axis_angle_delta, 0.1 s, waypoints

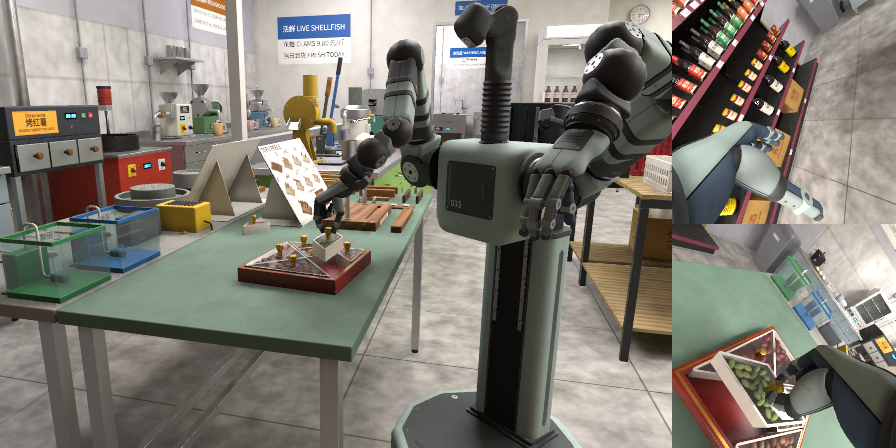R 426 -155 123, 1 -1 -100, 68 -74 1, 6, tips 13 27 104, 13 52 104, 6 38 53, -8 36 47. L 501 450 263, 1 -1 -100, -100 -8 -1, 81, tips 13 10 103, 18 -89 104, 3 -89 105, -11 -90 102. Base. Camera 1069 806 411, -55 -80 -23, -82 57 0

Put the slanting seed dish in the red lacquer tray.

right position: -0.8 0.9 -1.1; rotation: 0.13 0.04 -0.99 1.6; gripper: 0.0; thumb: 0.1 0.9 -0.3; index: 0.1 -0.7 -0.2; middle: 0.0 0.0 0.0; ring: 0.0 -0.1 0.1
left position: 0.1 0.0 0.0
base: 0.0 0.0 0.1
